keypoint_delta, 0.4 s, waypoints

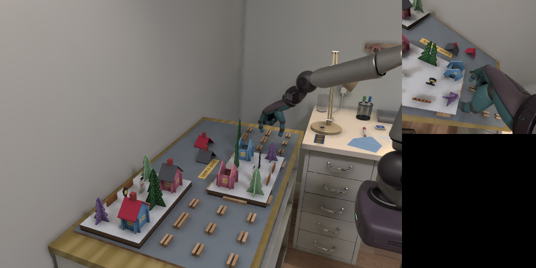R 270 484 1157, 1 100 0, -82 1 57, 40, tips 15 9 125, 15 84 125, 6 44 74, -10 40 65, -22 40 58. Base. Camera 631, 0 39 92, 100 0 0

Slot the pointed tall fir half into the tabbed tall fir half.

R463475561473500485523499516t500500500i500500500m499500500r500500500l500499501
